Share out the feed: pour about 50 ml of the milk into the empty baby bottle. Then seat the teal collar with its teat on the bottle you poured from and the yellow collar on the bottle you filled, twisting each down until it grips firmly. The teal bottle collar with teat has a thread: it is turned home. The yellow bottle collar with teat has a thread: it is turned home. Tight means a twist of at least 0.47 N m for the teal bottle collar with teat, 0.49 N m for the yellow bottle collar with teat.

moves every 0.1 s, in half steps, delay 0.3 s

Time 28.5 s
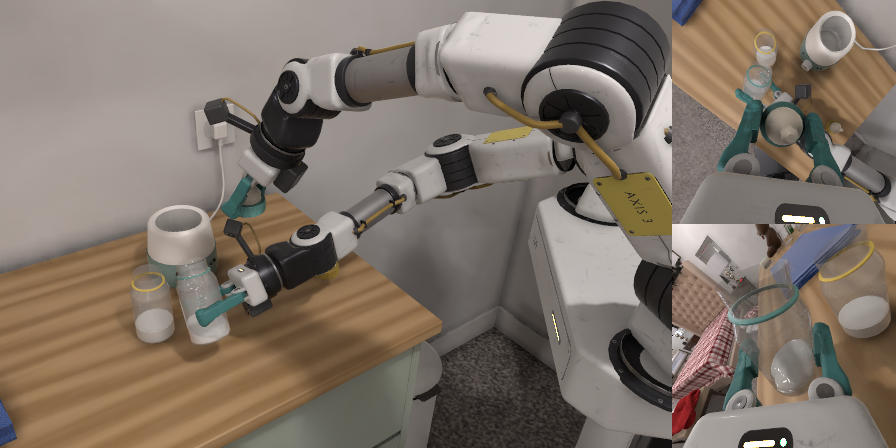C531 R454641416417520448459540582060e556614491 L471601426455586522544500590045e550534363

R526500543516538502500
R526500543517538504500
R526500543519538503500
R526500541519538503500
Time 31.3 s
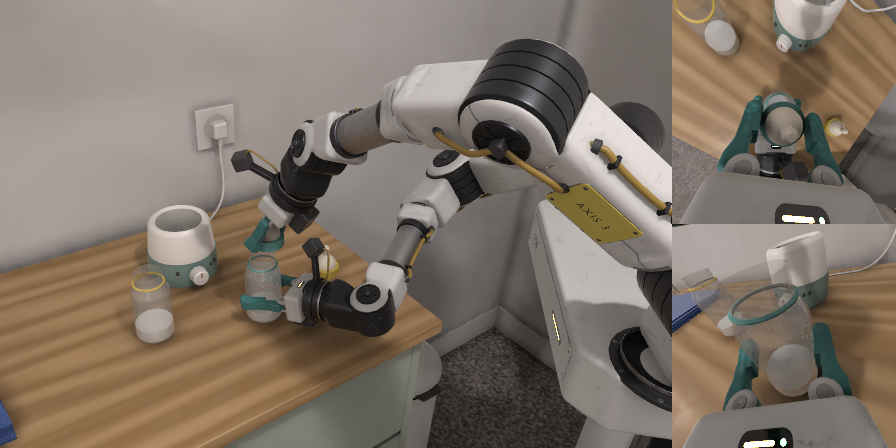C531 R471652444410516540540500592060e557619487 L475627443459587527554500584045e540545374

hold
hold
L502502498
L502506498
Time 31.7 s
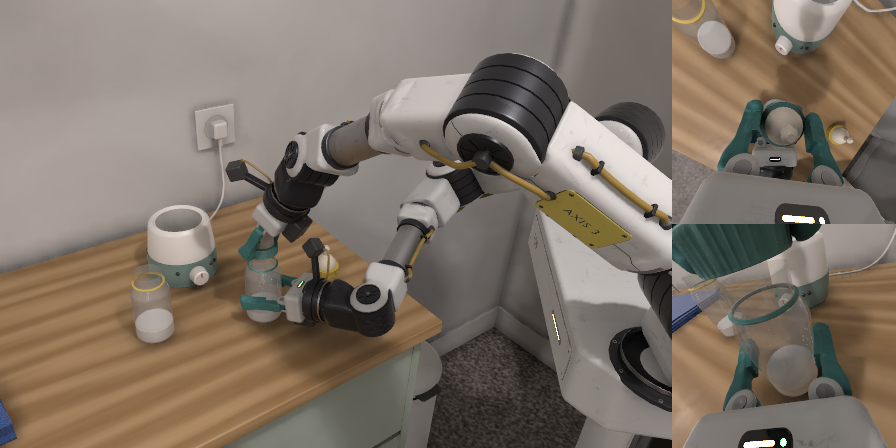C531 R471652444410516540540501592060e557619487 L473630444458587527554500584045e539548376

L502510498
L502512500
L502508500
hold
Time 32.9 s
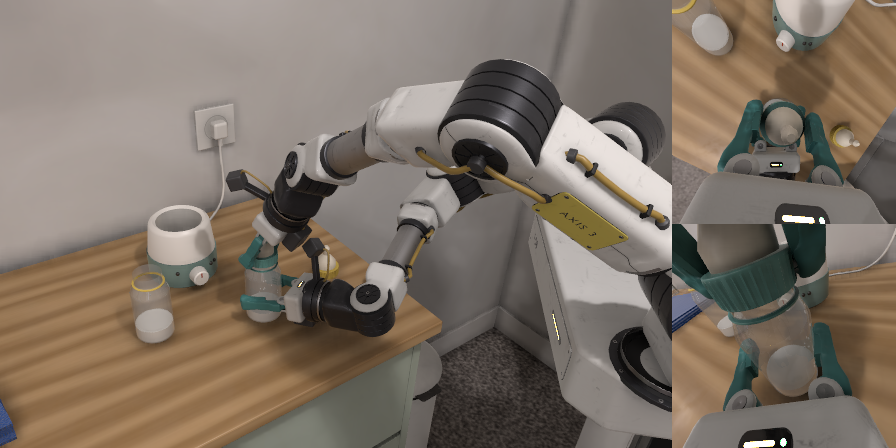C531 R471652444410516540540501592060e558619488 L473634444458587527554500584045e538549377

L502498500500498500500
L502498500499490496500
L502498498499480492500e502502516
L503498495500468486500
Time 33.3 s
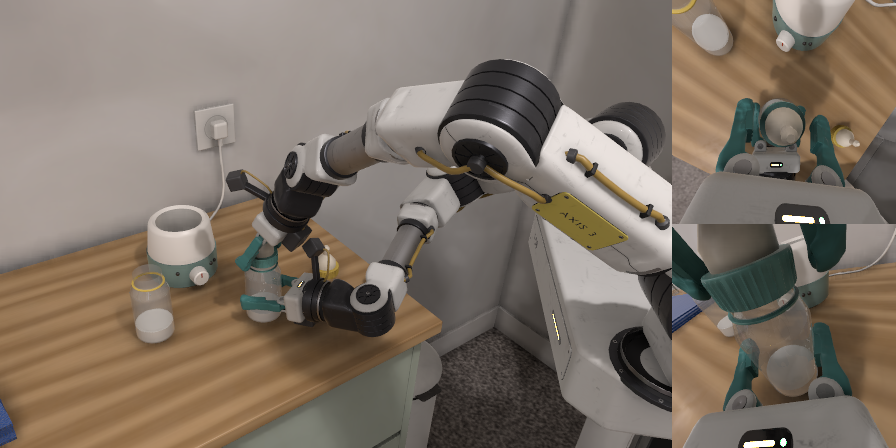C531 R471652444410516540540500592060e557619487 L473634444458587527554500584062e538549377

L504498497499458482500
L503500495497446478500
L506500497496438474500
L506498497498432474500
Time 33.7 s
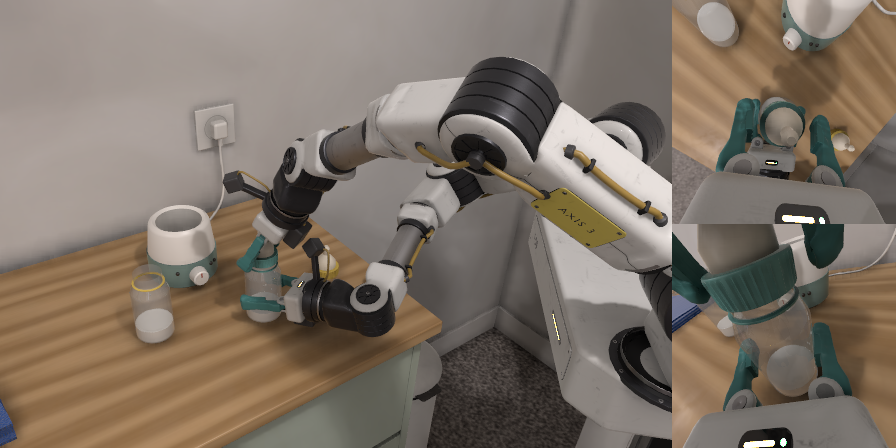C531 R471652444410516540540501592060e557619487 L473634443460590520539497592062e538550380

L505498495498430474500
L505498495500428476500
L506498497503428479500
L506500499506426483500
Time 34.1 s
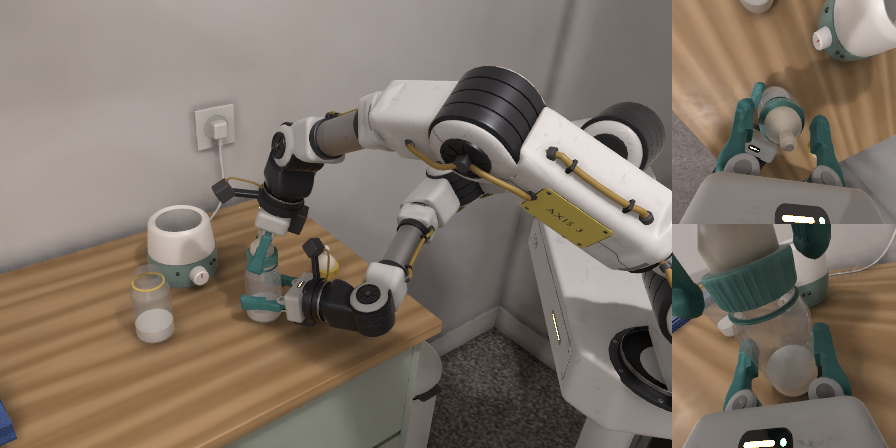C531 R471652444410516540540501592060e557619487 L474634443470595505501495600062e537554385

L506500499506426485500
L504500497508426487500
L504500499509428491500
L504500497507432493500e490524497
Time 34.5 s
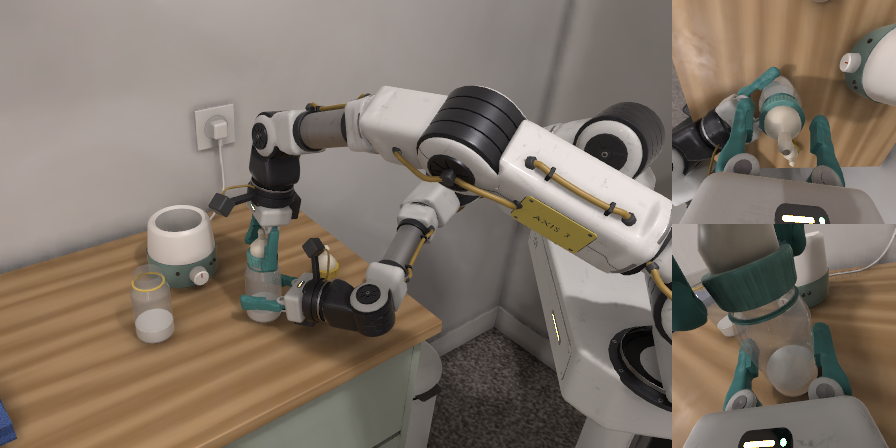C531 R471652444410516540540501592060e558619488 L475635443487599495445497583062e535562392

L504498497507438493500
L502500498505448495500
L502500500505458495500
L502498500504472497500e493514495
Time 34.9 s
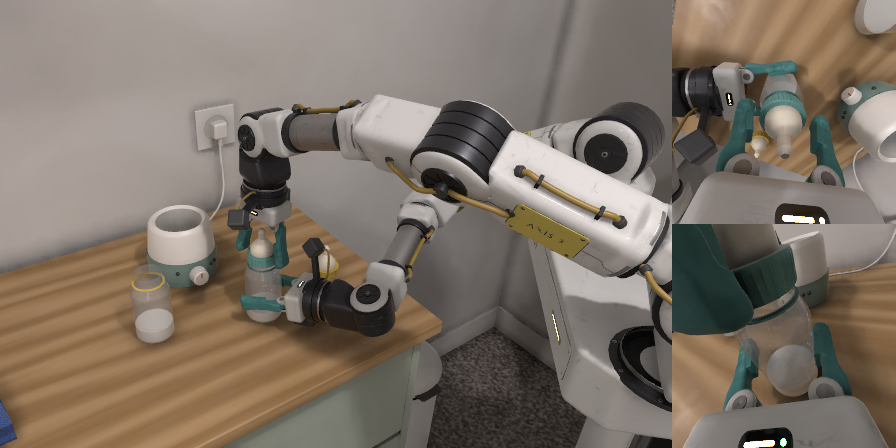C531 R471652444410516540540501592060e558619488 L475635443496600497411498546062e534566392

L502498498502484498460
L504498497500492500460
L504498499500498500460
hold
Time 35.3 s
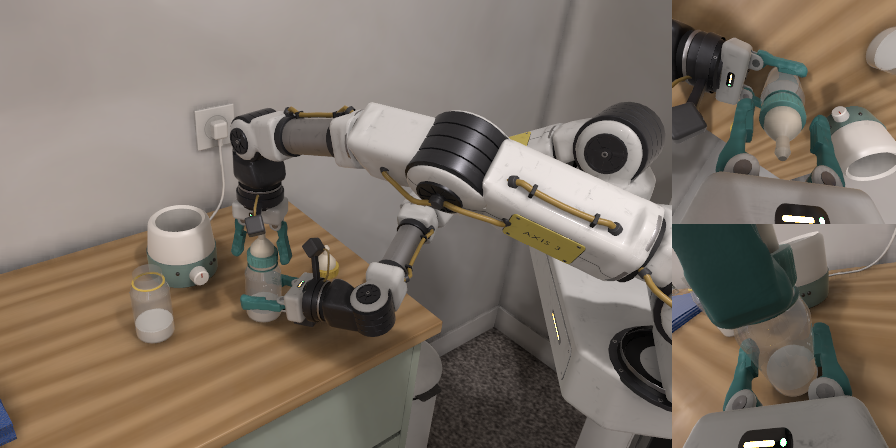C531 R471652444410516540540501592060e558619488 L475635443500600499403500523062e533567391

hold
L502498500502500500460
L502498500502500502490
L502498500500500502490
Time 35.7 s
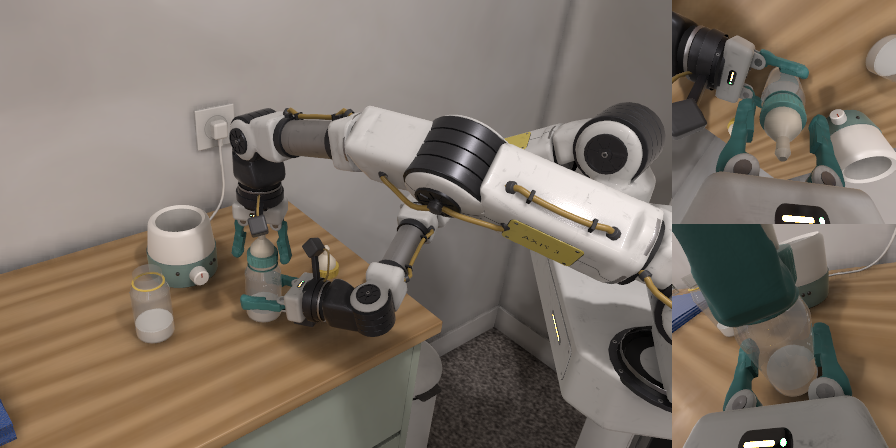C531 R471652444410516540540500592060e557619488 L475635443500600499402500519053e533568391

L502498500500500500490
L502498500500500500500
hold
hold
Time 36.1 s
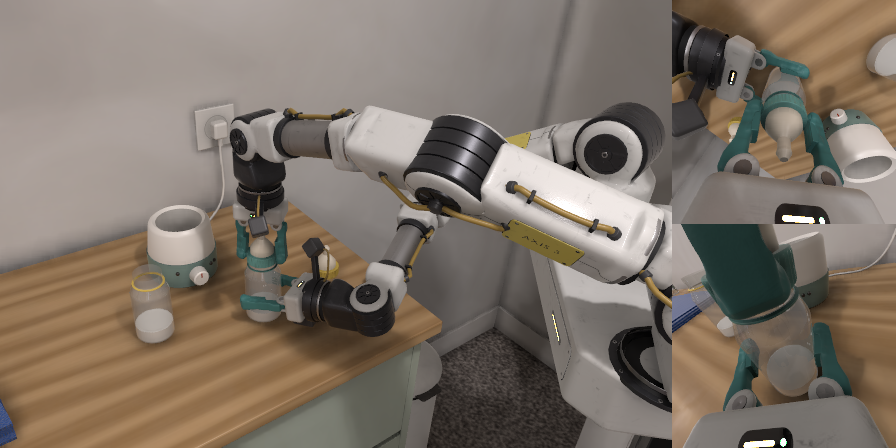C531 R471652444410516540540501591060e557619488 L475635443500600500402500519045e533568391

hold
hold
L502498498500544500500
L502498498500588500500
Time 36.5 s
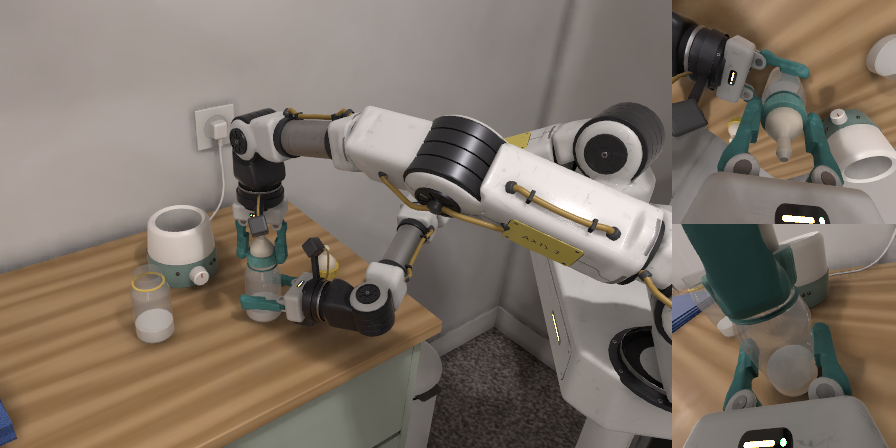C531 R471652444410516540540501592060e558619488 L475635443500600500402500519045e533568391

L502498498502612500500
R502498500502500500500 L502498498502612500500
L502498500502612502500
L502498500500612502500
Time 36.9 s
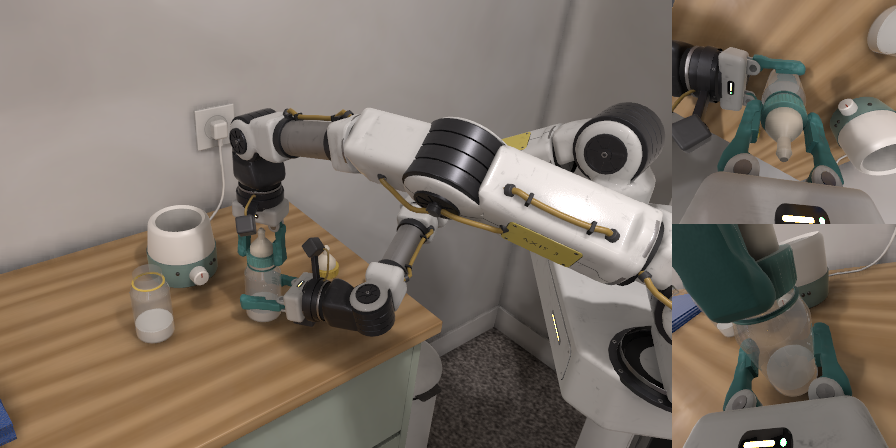C531 R471652444410516540540501591060e557619488 L475635443500600499417501556045e532569390

L502498500500612502500
L502498498500612500500
L502498498500612500500
L502498498500612500500
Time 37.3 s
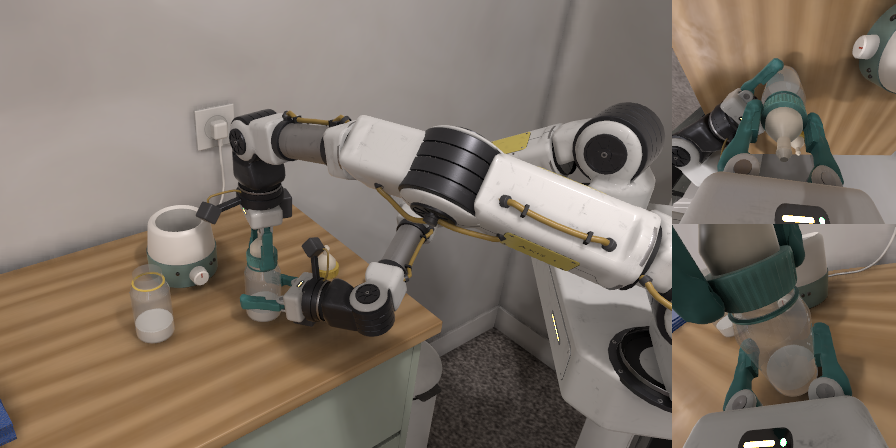C531 R471652445410516540541500591060e557619488 L475635443500600500472500596045e532570389

L504498497500612500500
L504498497500614500500
L502498498500612500500
L502498498500612500500
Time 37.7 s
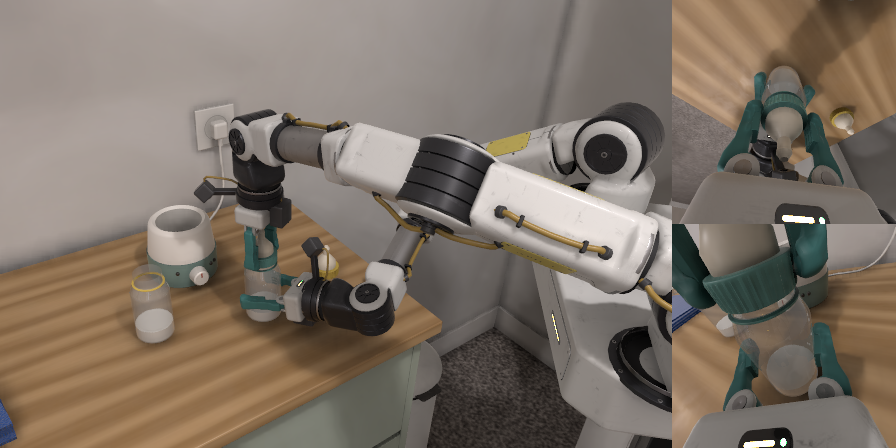C531 R471652445410516540541500591060e557619488 L475635443500600500548500588045e531572388

L502498498500612502500
L502498498500612502500
L502498498500612500500
L502498498500612500500
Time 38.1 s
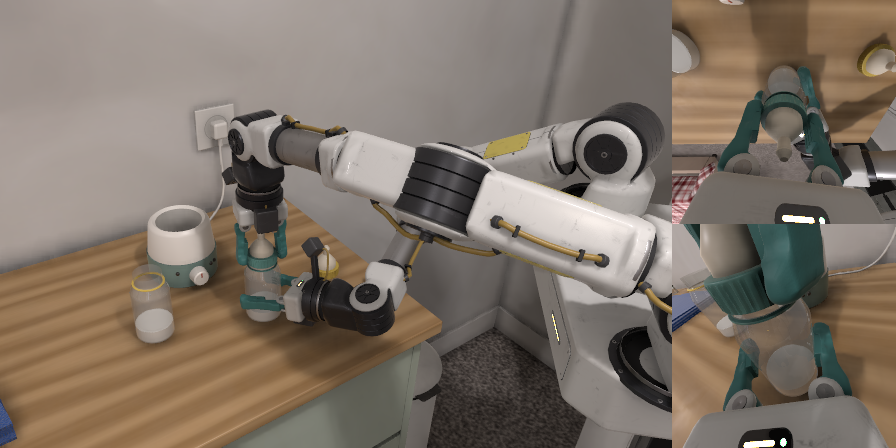C531 R471652445410516540541500591060e557619488 L475635443501600500599499516045e530574387

L502498500500614500500
L504498497502614500500
L504498497502612500500
L504498497500612500500
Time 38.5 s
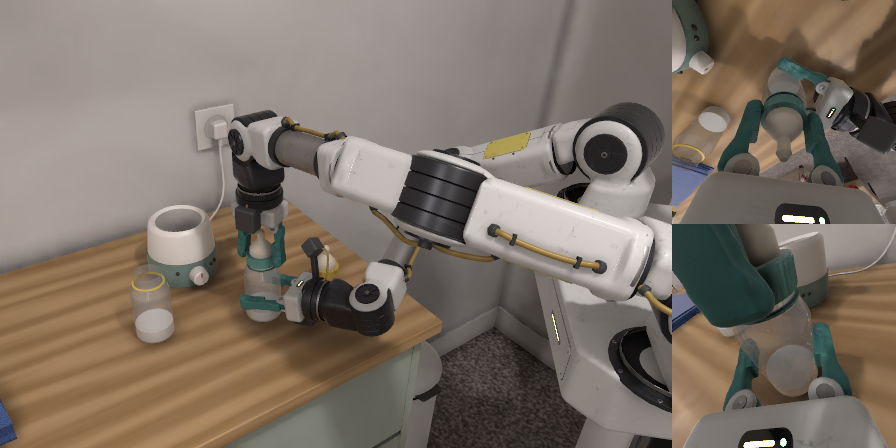C531 R471652445410516540541500591060e557619488 L475635443500600500581500441045e530575386

L502498500500612500500
L502498500500606500500
L504498497500570500500
R500498500500498500460 L506498497500530500500
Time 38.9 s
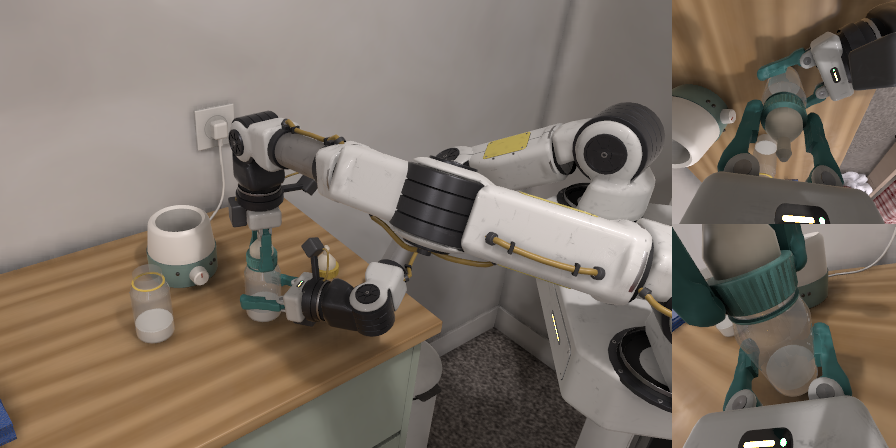C531 R471652445410516540541500591060e557619488 L475636443500600500524500403045e529576385

R498498500500498500490
R498500500500496500490 L504500497
R498500500500496500490
hold
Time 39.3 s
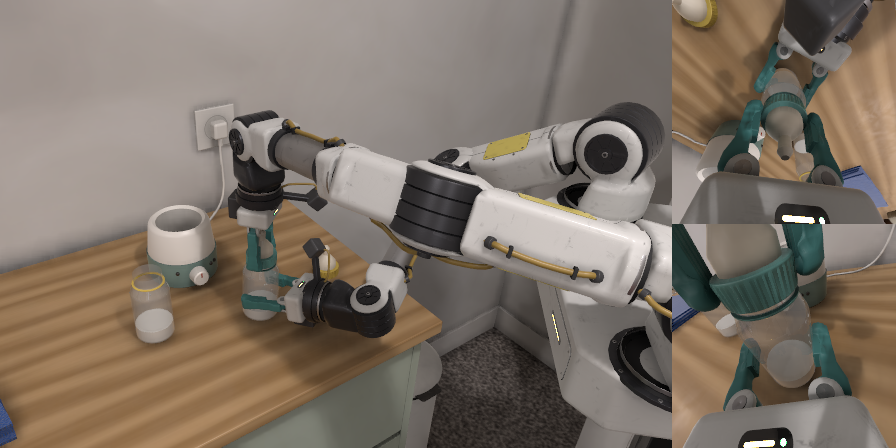C531 R472652444410516541542500591057e557620487 L475635443500600500475500403046e529577385

hold
hold
hold
L504500497500522500500
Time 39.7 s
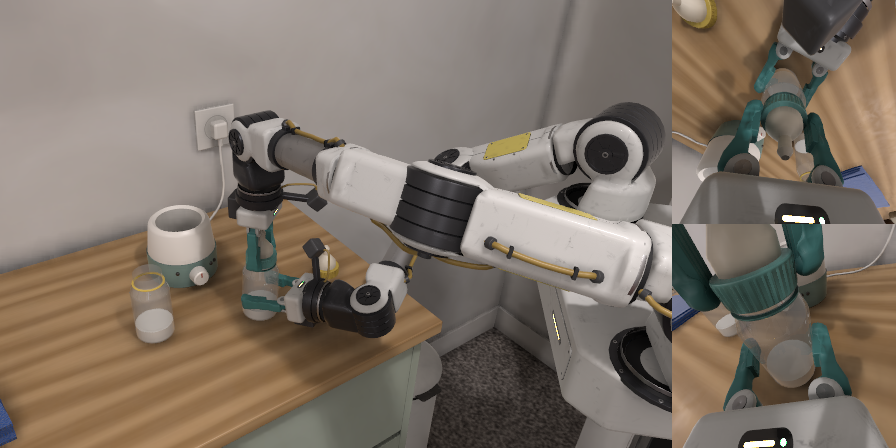C531 R472652444410516541542500591056e557620487 L475635443500600500475500403045e529577385

L504500497500538500500
L506500497500532498500
hold
L506500497498508500500
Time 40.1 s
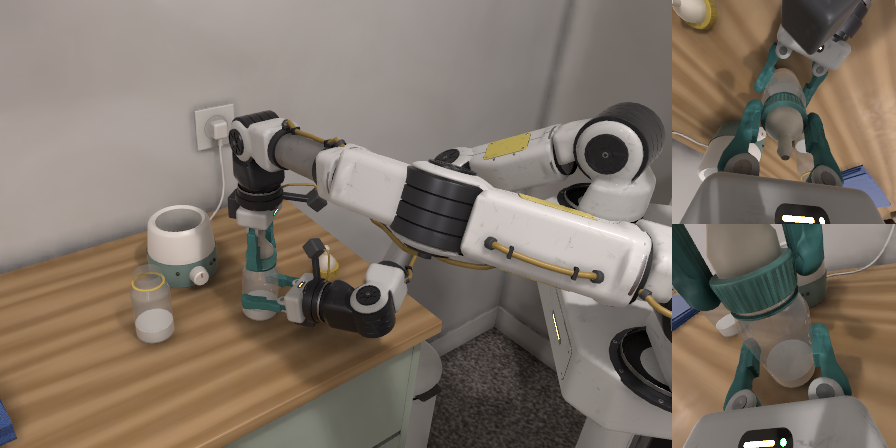C531 R472652444410516541542499591056e557620487 L475635443500600500471500404045e529577385

hold
hold
L504500497
hold
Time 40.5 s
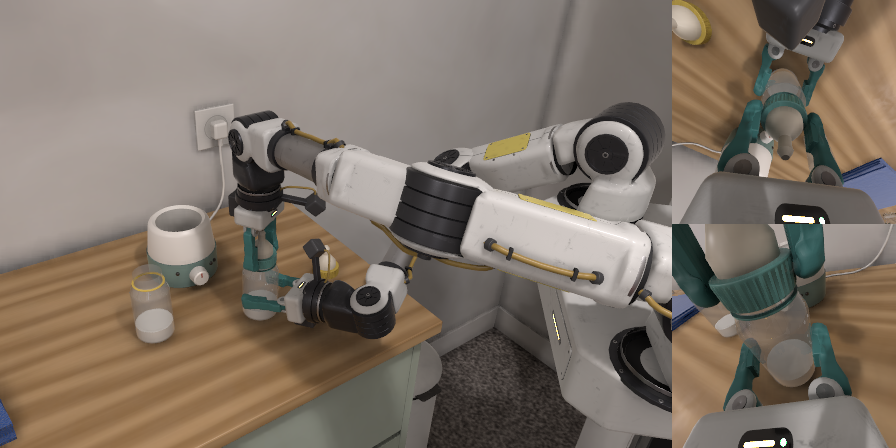C531 R472652444411515542542500591056e557620487 L475635443500600500459500409045e529577385

hold
L504500497500524500500
L504500497500540500500
L506500497498534500500
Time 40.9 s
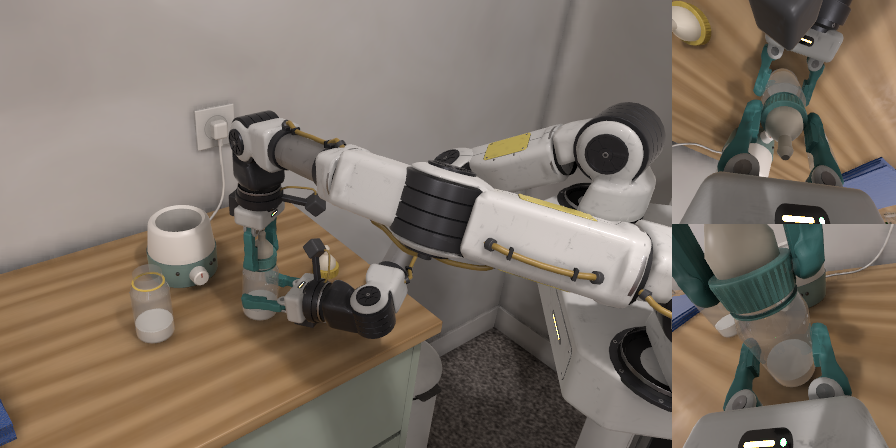C531 R472652444411516542542500591056e557620487 L475635443500600500459500409045e529577385

L506500499
hold
hold
L504500499500506500517
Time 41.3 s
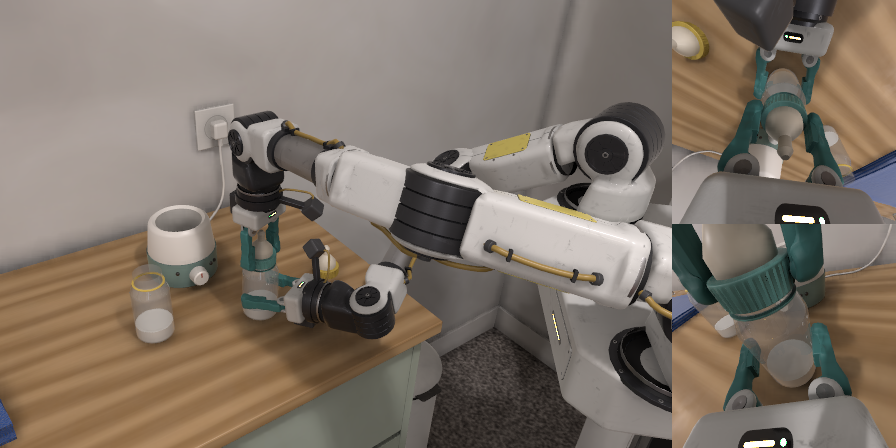C531 R472652445411515542543500590057e557620487 L475635443500600500445500416046e529577385

hold
hold
hold
L504498497
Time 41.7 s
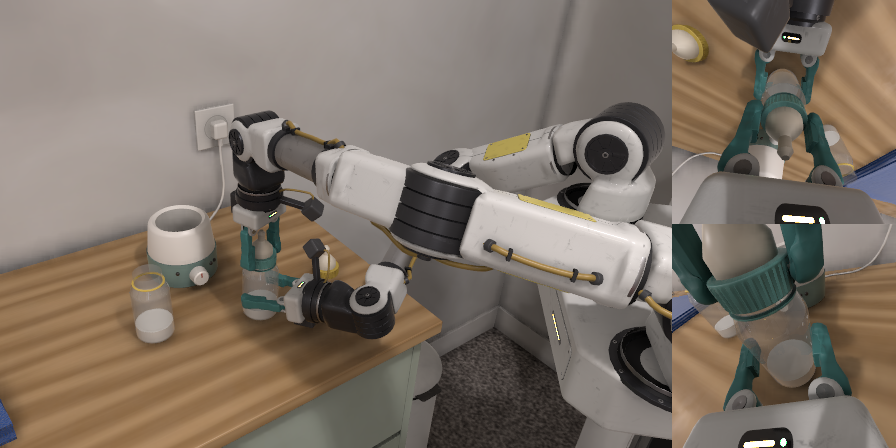C531 R472652445411516542543500590056e557620487 L475635443500600500444500417046e529577385

R500498500
L502492498500500500500
L502468500500494500500
L504440499500488500500
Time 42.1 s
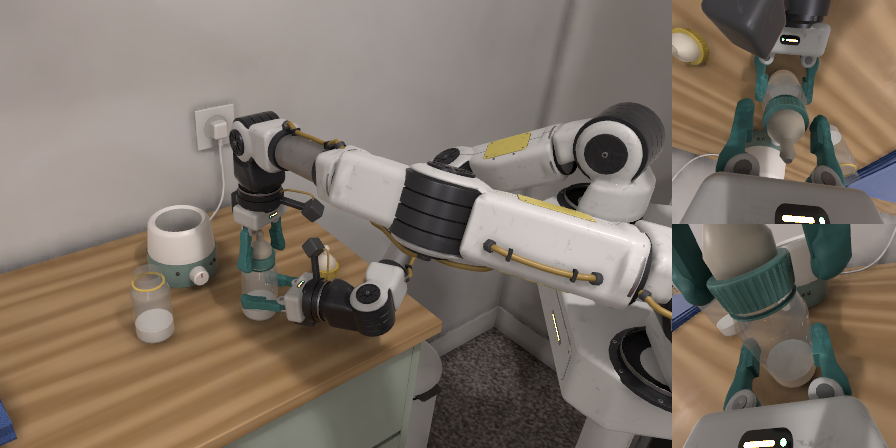C531 R471652444410516540540500591056e557619488 L475636443500600500443500418063e529577385

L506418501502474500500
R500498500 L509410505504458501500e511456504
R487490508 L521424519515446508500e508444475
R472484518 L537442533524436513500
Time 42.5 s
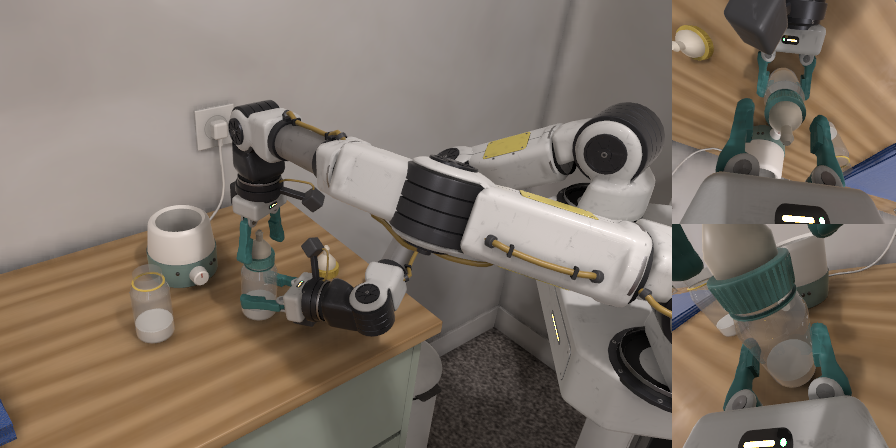C531 R471652444410516540540500591056e557619488 L475630443500600500446500416063e529575385

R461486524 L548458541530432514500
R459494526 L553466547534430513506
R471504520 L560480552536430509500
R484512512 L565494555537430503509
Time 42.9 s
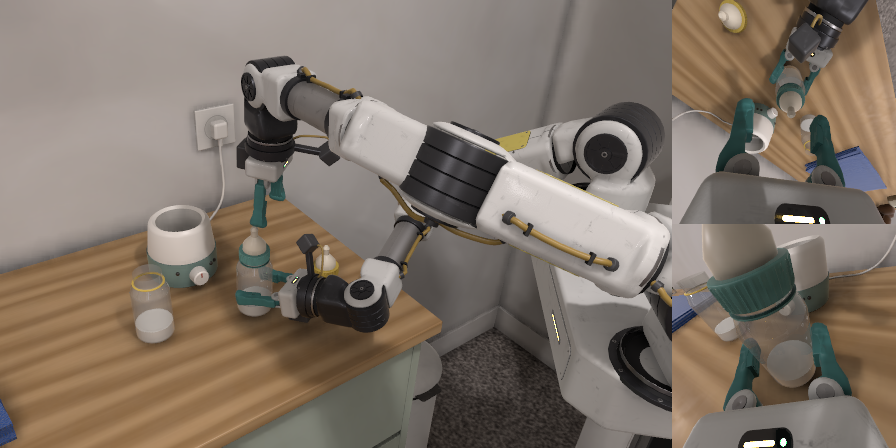C531 R468651446410516540541500591057e557618488 L479615447493599508479507403063e531564380

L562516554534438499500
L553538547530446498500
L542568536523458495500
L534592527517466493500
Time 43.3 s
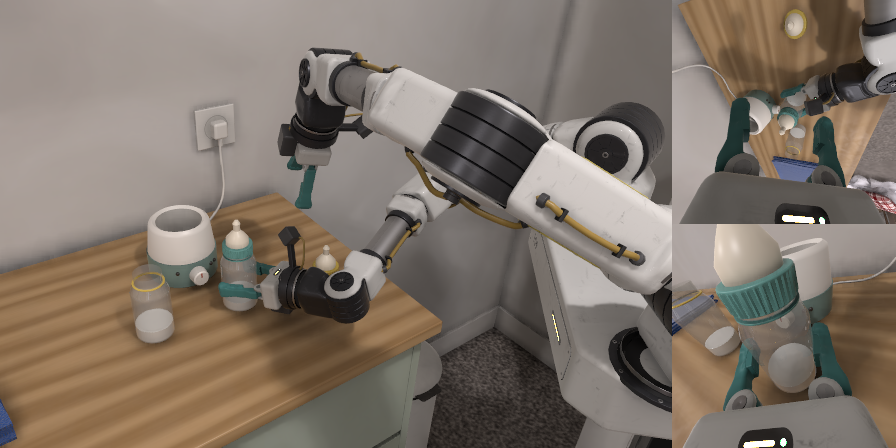C531 R461652451410516540541500591058e556617487 L492611458477594526531532411072e536552373

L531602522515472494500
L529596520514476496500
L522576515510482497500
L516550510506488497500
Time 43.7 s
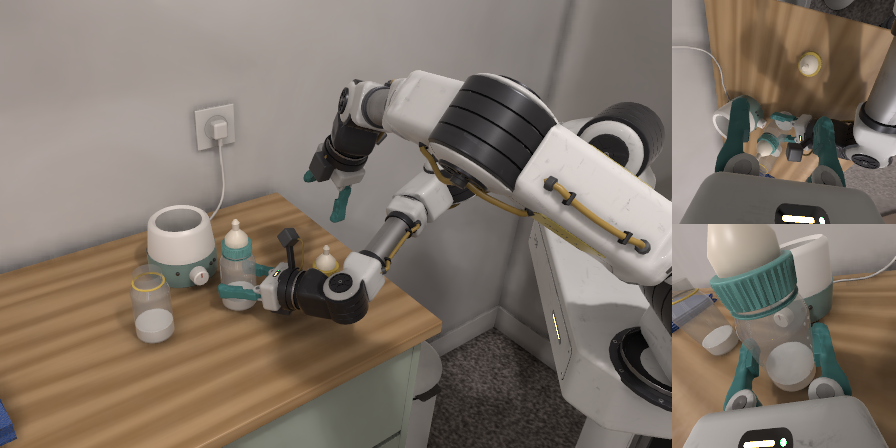C531 R461652451410516540540500591058e556617487 L499623465472591531554542427072e536553377

L508524503
hold
hold
hold
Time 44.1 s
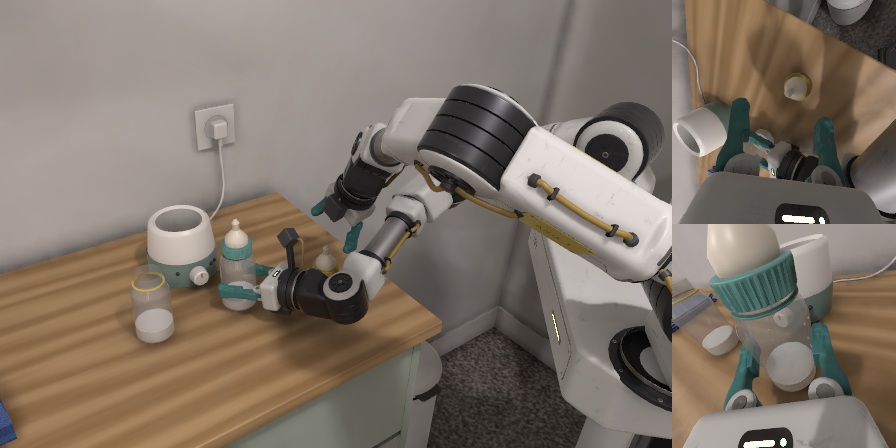C531 R461652451410516540540500591057e556617487 L503639469470589533565545439072e535557383

hold
hold
hold
L502500498
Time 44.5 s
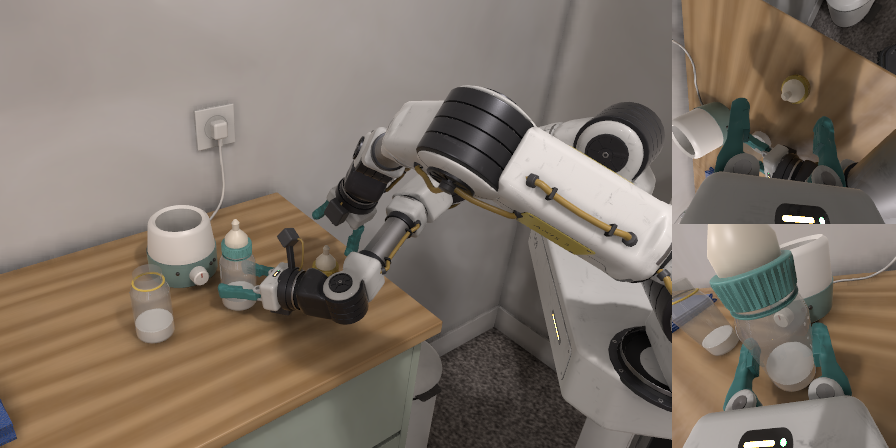C531 R461652451410516540540500591057e556617487 L503640469470589534565545439072e535557383

hold
hold
L502498498
hold
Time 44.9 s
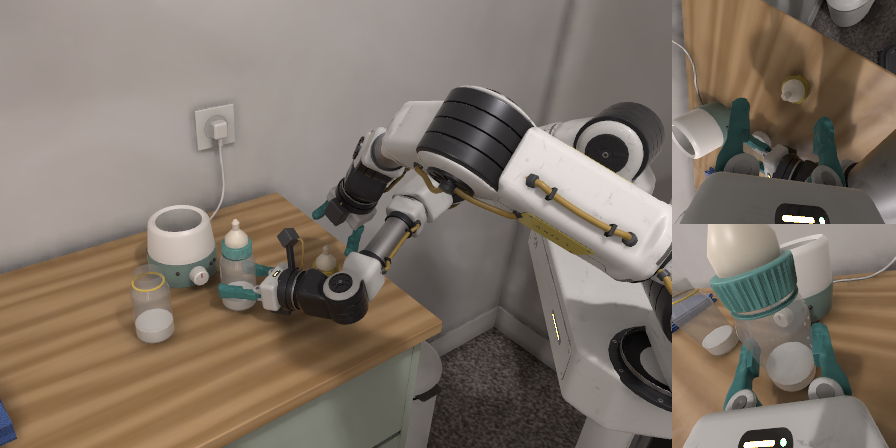C531 R461652451410516540540500591057e556617487 L503640469470589534565545439072e535557383

hold
L498508502493500495500
L497520505486500486500
L496534511476500477500
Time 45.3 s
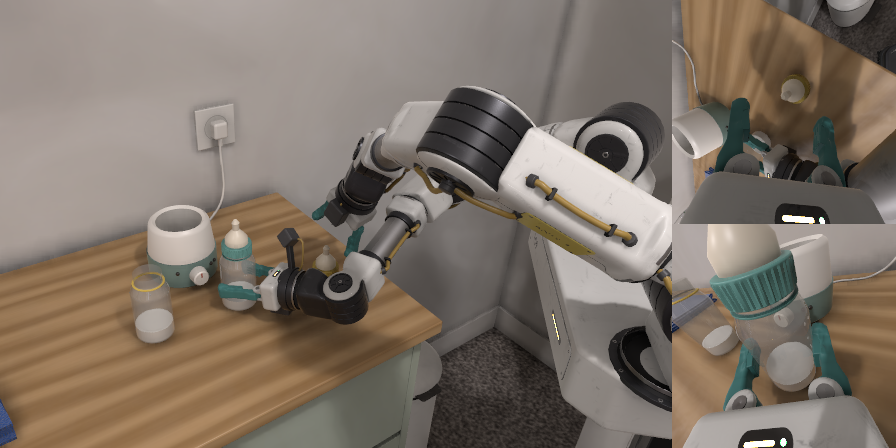C531 R461652451410516540540500591057e556617487 L503640468470589534565545439072e535557383

L496544513470500472500
L496548515465500469500
L496548513465500471500
L499548508474500477500
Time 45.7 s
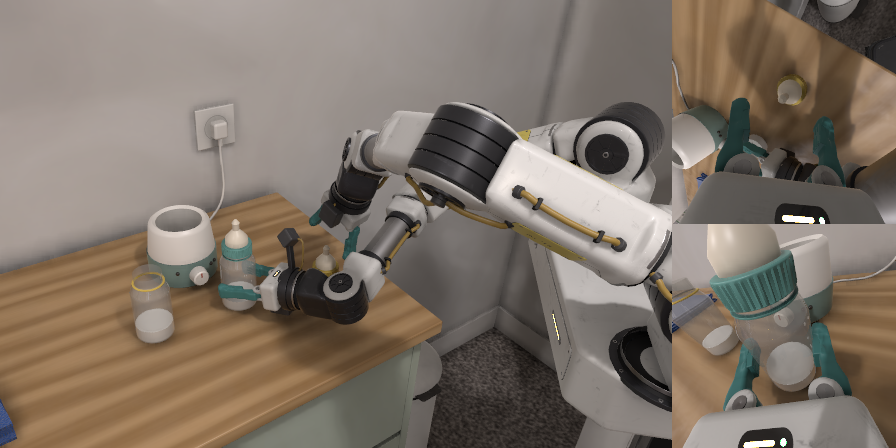C531 R461652451410516540540500591057e556617487 L502645470481596522570529434072e533568390

L500546502486500488500
L502540498493500495500
L502532498
L500518498
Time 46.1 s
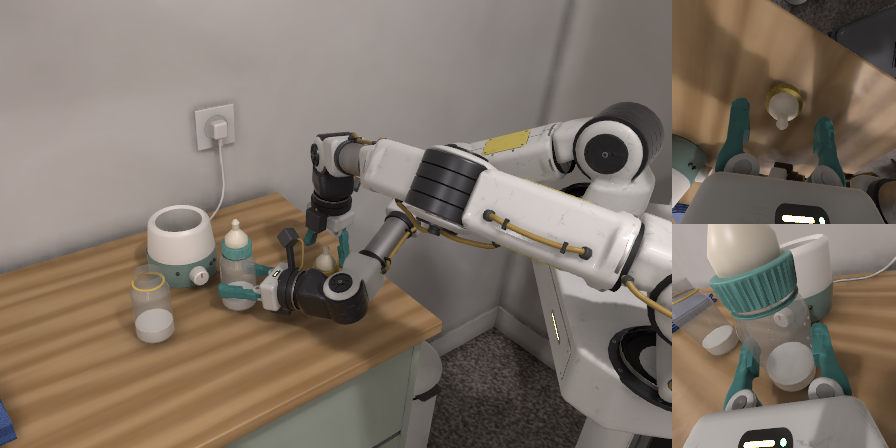C531 R461652451410516540540500591057e556617487 L501656473500600502572501431072e537585405

hold
hold
hold
hold
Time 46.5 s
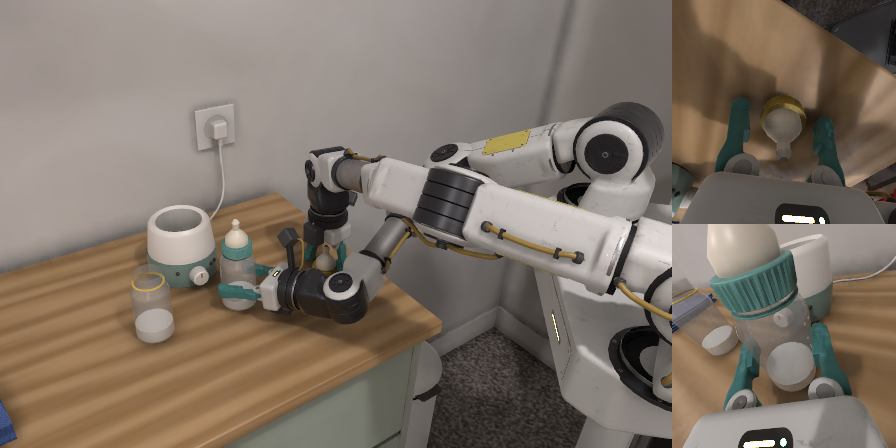C531 R461652451410516540540500591057e556617487 L501662473501600500572499431072e539589407

R502498498500500500515 L504498497500500502460
L504498497500500502460
L502498498500500500460
hold
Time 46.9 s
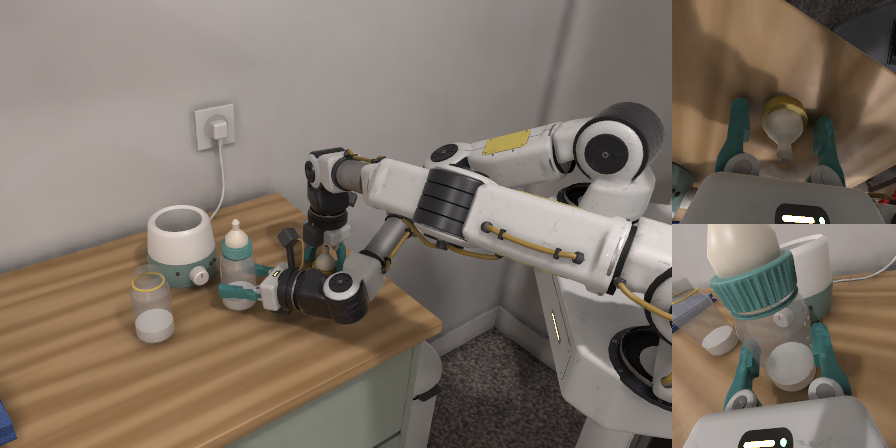C531 R461652451410516540540500591057e556617487 L500662473501600500572499431072e539588407

hold
hold
hold
L502498498500500500460
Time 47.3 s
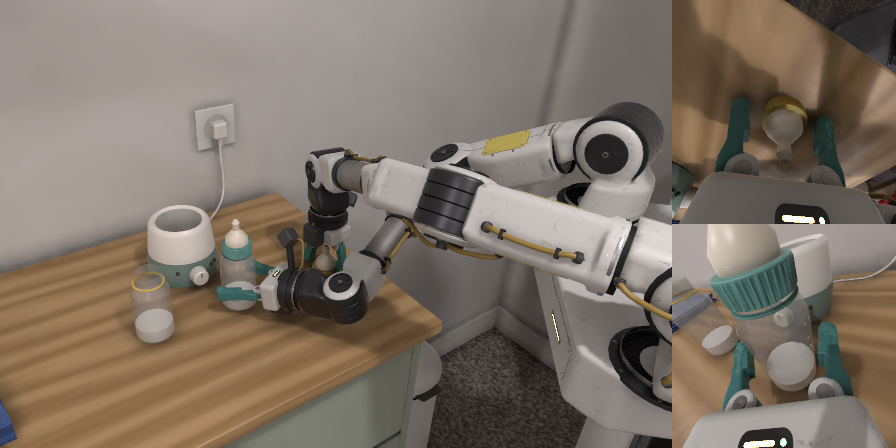C531 R461652451410516540540500591072e556617487 L501662473500600500572500431072e539589407

L502498498500500500460
L504498497500500500490
R506498497 L503494495500498500490
R529490488497500496500 L501478496500490500490
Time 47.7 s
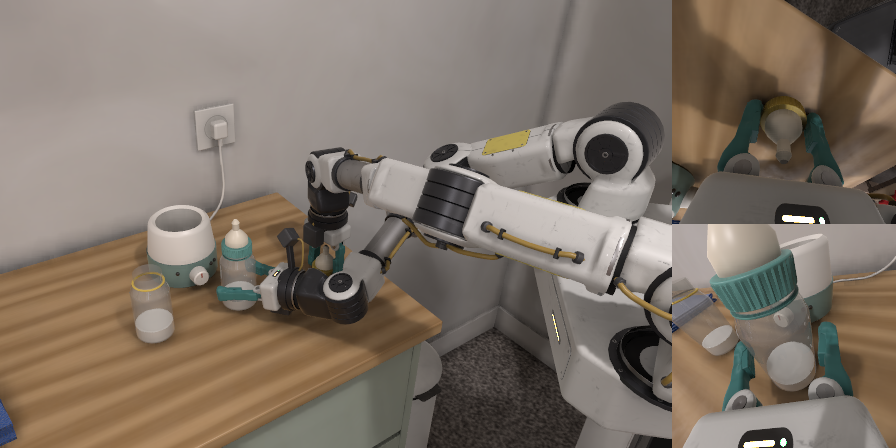C531 R461652451410516540540500591072e556617487 L500662473500600500572499431045e539589407

R557480474497500492500 L501458496500478500500
R576464465494500485500 L501448496500462502500
R575456457491500479500 L501448496500450502500
R541458433491494479500 L499452494500438500500
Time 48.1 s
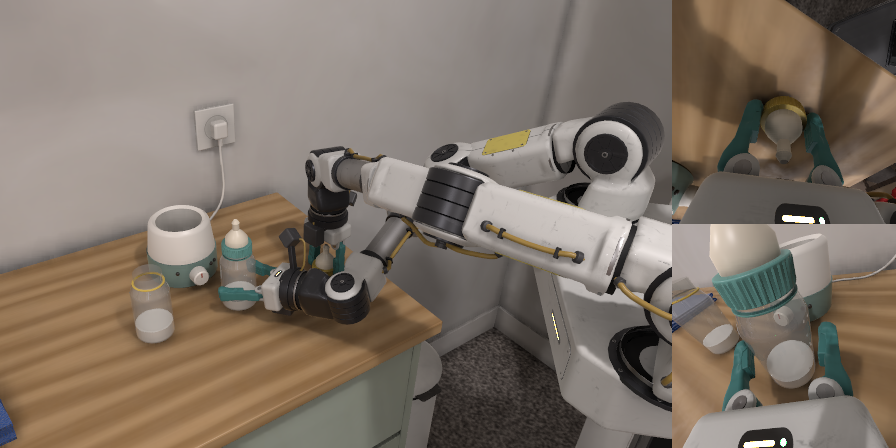C531 R465651449410518540540500592072e557617489 L500659473501600500576499435045e538586406

R497466411494490485500 L499456492502430498500
R463476398499486490500 L497458492502424500500
R443484403499484492500 L497456492500422500500
R422488437497484494500 L499454492500420500500
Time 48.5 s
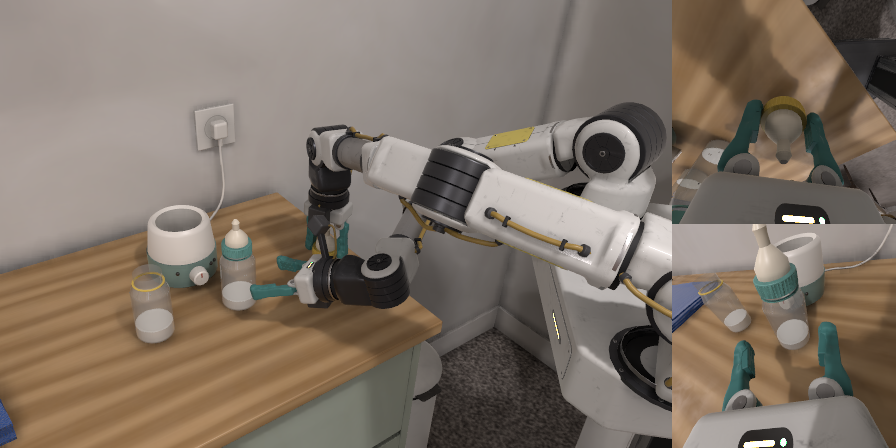C531 R476643438412532535537500593072e555616488 L500649472500600500595500468045e537580404

R409490475497484496500 L499456492500420500500
R423494501 L497462492500420500500
R447496508500492500500 L495468491500420500500
R475496506 L494474485500420500500
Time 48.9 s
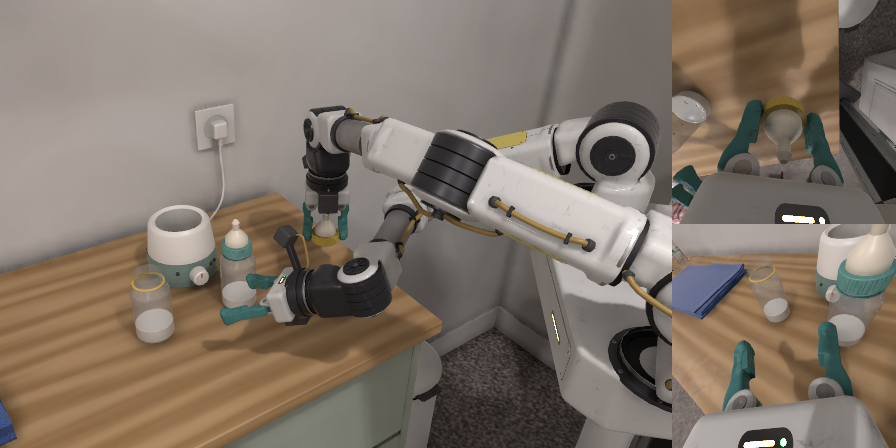C531 R465641423411537528529500596072e549613477 L499642471500600500599500516045e537575403

L491476481500422500500
L489478481500420498500e504484497
L489480481500420498500
L491480483498422500500
